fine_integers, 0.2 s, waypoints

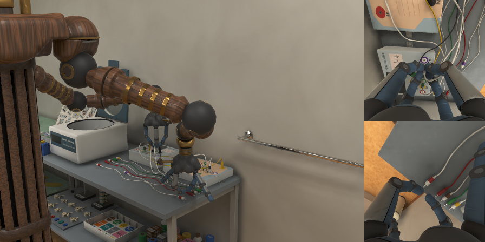R 514 -337 40, -1 0 -100, 100 -2 -1, 12, tips 0 -16 163, 145 0 158, 0 16 163, -144 0 160. L 731 74 126, 0 0 -100, -68 -74 0, 6, tips 0 13 177, 12 0 178, 0 -13 178, -13 0 178. Base. Camera -650 -1413 755, 71 66 -24, 68 -73 -1
51401,-33711,4019,-22389,-21960,58,1202,0,-1587,16310,14524,22,15830,13,1575,16302,-14362,-13,15975,73071,7432,12642,29259,-11378,0,568,0,1252,17742,1233,4,17765,-4,-1276,17800,-1295,-4,17825,0,0,0

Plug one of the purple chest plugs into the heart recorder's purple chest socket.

51419,-33702,2298,-22392,-21962,60,1215,0,-1512,16308,14724,25,15634,12,1500,16302,-14640,-13,15710,73021,7435,11833,29261,-11378,2,0,0,-1176,16026,-2290,-4,14951,-12,2337,14986,2521,-3,14910,-2,-3,-2
